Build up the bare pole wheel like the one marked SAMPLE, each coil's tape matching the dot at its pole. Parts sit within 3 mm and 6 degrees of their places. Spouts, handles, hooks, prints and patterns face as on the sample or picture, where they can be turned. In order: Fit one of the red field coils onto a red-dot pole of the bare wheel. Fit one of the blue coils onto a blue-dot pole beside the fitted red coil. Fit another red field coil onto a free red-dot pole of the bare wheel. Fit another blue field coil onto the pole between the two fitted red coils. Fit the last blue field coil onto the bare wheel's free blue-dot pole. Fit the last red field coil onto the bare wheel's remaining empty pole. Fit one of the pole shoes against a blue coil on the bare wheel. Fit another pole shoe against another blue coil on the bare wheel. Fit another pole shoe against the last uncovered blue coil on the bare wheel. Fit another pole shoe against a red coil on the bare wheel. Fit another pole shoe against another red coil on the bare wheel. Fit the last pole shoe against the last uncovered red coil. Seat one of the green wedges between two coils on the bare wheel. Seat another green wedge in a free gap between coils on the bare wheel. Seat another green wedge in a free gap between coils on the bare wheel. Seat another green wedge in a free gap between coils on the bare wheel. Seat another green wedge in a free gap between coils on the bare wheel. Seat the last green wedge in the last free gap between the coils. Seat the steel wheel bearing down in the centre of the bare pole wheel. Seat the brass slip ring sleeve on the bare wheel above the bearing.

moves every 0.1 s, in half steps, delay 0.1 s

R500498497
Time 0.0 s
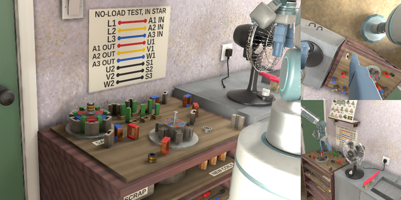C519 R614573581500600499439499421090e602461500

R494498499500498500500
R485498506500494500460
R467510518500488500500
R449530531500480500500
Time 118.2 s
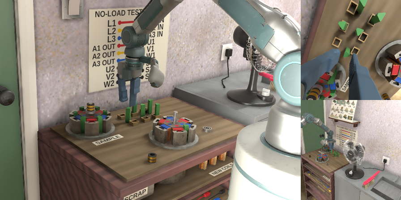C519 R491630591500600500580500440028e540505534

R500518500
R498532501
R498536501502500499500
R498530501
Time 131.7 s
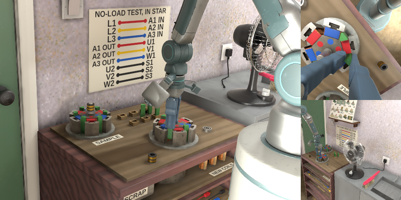C519 R525632550500600497470497405014e553482520

R503502498
R503498498502500499510
R502498499502500499505
hold
R502498499500500500500
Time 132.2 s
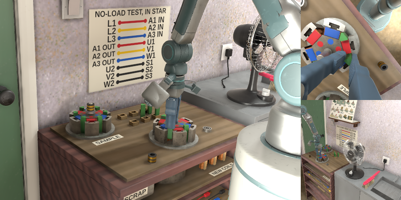C519 R525632550500600497470497405014e553482519

hold
hold
hold
R502498499
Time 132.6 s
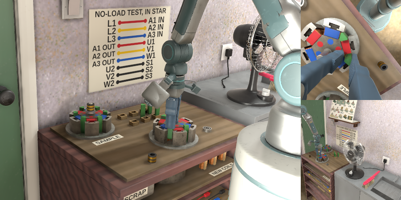C519 R525632550500600497470497405019e553482519

R502494499
R502472496
R502452496
R503458500503500500500
R503486508506500498500
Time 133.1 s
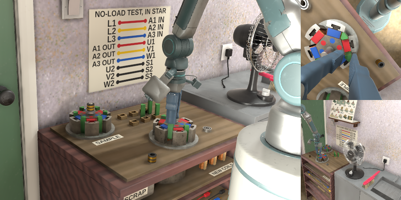C519 R526626550500600497470497405019e555479517

R503508508
R501514504
R502516499
R502516499
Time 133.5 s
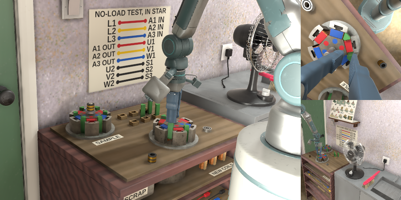C519 R526627552501600500470500405019e555479516

R503522498
R503526498
R503528498
R502526496
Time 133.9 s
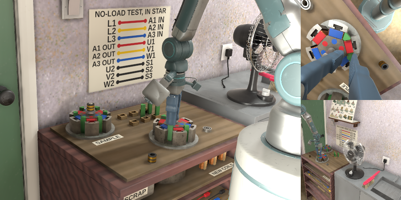C519 R526630552500600500470500405019e554480518

R502522496
hold
hold
R505504497
R505492497
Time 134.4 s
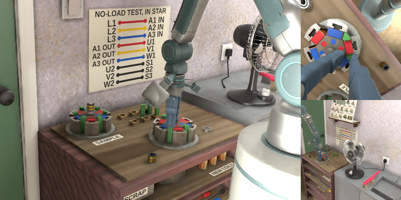C519 R526631552501600500470500405019e553481519

R503470498
R500446500500498500509
R493428515500492500500
R482426537500484500500
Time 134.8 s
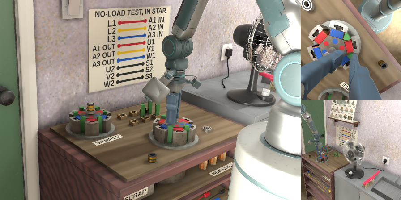C519 R526626552501600500471500404019e556478516

R469456568500472500500
R459492587500464500500
R454522598500460500500
R451528600502458499500
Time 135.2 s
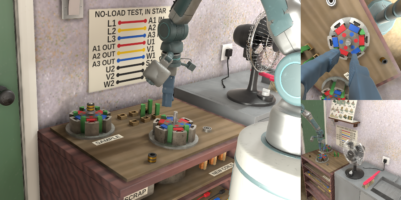C519 R520617564501600499488500401028e557478517

R454528598503458500500
R454528598503458500500
R454528598503458500500
R456528597503460500500
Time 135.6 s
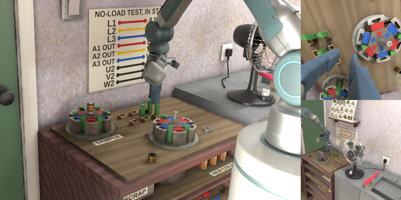C519 R511623584501600499517499401028e551491530

R463524580501466502500
R471516557501476502500
R483508529503488500500
R494500509503496500500
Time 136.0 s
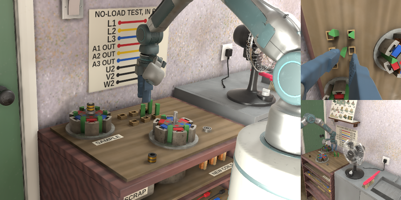C519 R503629601501600499540499408028e547506539

hold
hold
hold
hold
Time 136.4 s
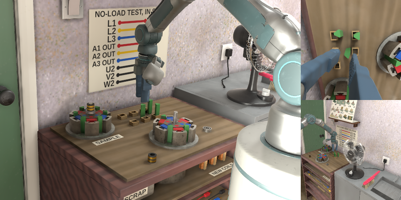C519 R502629603500600500542499409028e546507540

R500508497
R500520497
R499534498500502500500
R498536501
R498528501
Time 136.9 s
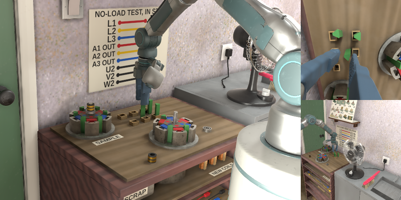C519 R502633603500600500541500409028e545509541

R500516500500500500472
R500504500
hold
hold
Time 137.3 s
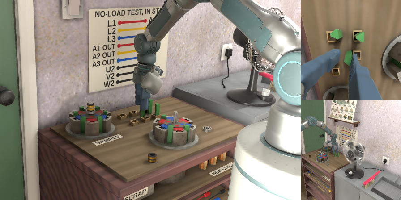C519 R502638603501600499541499409020e544513542

R500498497
hold
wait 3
R500472497
R501446494500502500500
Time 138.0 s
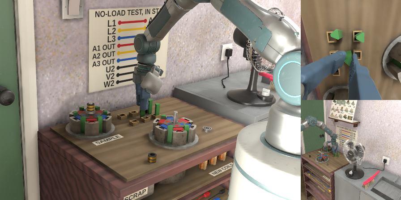C519 R502638604501600499541499409014e544513542

R503422490500508500500
R506424481500518500500
R509444474500528500500
R510472466500536500500
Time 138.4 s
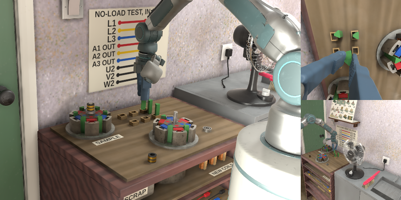C519 R502626602500600500535500406014e547505539

R511488463499540498500
R511492463498542501500
R511492463498542501500
R512492462498542501500
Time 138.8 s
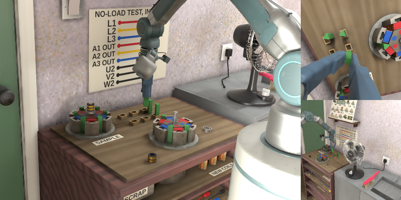C519 R504622596501600499509499400014e548498535

R512490462498540501500
R512492462498540501500
R512492462500542500500
R512492462500542500500
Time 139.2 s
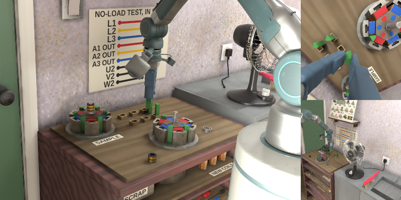C519 R507621589499600499480499402014e550493531

R512490462498542501500
R512490462498540501500
R511490463498540501500
R511492463500540500500
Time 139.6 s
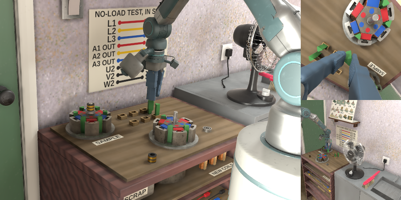C519 R509620582499600498452498412014e552489527

R511492463500542500500
R512492462498542501500
R512492462498542501500
R514496464498540501500
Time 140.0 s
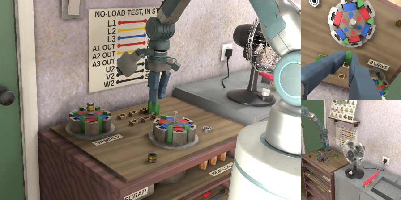C519 R511618575498600499429498430014e553484523

R512502465500540500500
R511506463500542500500
R511510463500542500500
R511510463500540500500
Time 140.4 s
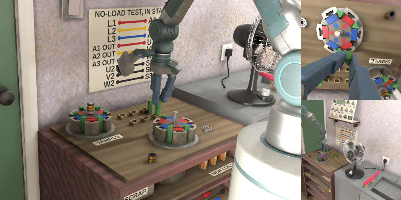C519 R513619568498600499412498453014e554481520

R511508470500534500500
R508506477500524500500
R505504487498514501500
hold
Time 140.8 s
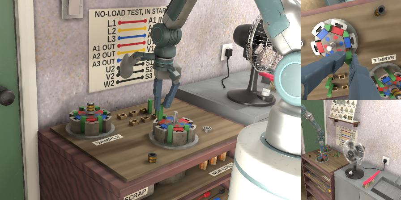C519 R515621562498600500403498476014e554480518

hold
hold
R503502498
R503508498
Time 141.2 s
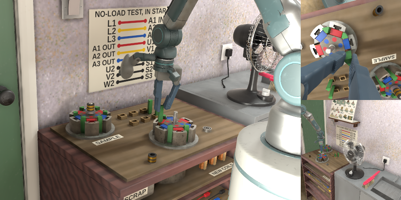C519 R515622561497600499402497478014e554480518

R503516498
R502520499
R502528499
R500534497
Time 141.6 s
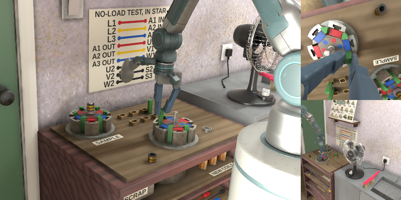C519 R516625561498600499402497478014e553482520

R502542499
R502546499499500498500
R502534499
hold
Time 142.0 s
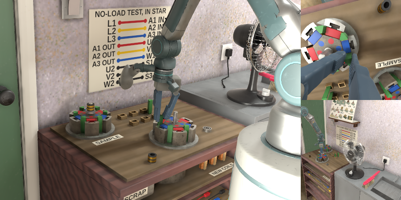C519 R515631561498600498402498478014e550486523

hold
hold
R503504498
R503500498500500500510
R503498498500500500505
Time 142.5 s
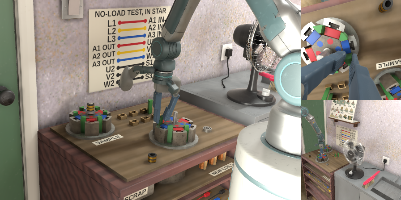C519 R515632561498600499402498478014e550487523

hold
hold
R503494498
R500472497
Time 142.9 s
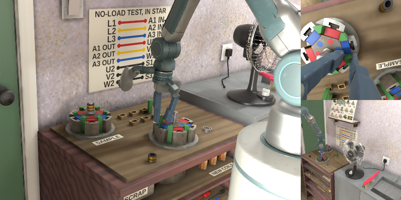C519 R516632561498600498402498478019e550486523

R500452497
R504458499500500497500
R512486499501500494500
R510508500501500494500
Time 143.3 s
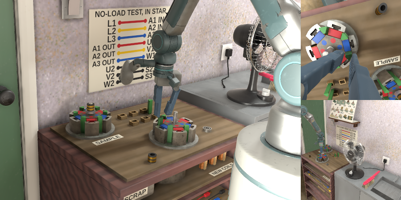C519 R516626561498600499402498478019e553483520

R504514499
R502516499
R502516496
R502522496
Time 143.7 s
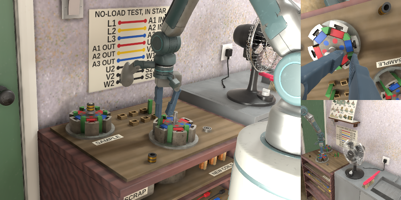C519 R517628562501600499402500478019e552484521

R502528496
R502528496
R502526496
R502520496
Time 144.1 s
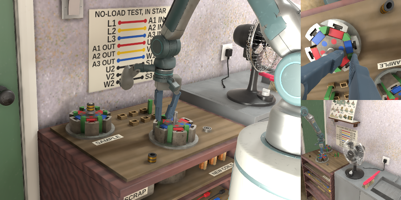C519 R517631562500600499402500478019e550486522

hold
hold
R501504494
R501492494
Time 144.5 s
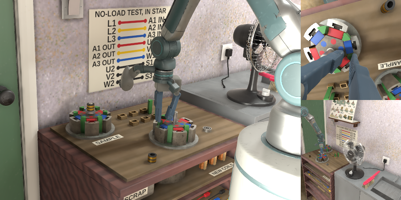C519 R517631562500600499402500478019e550486523

R502470496
R503446500500500500510
R501428519
R497430544
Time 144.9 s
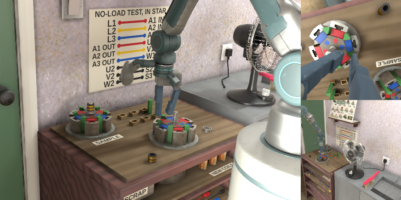C519 R517625562501600499402501478021e552483520

R493462578501500502500
R491500602
R491528613
R490534615
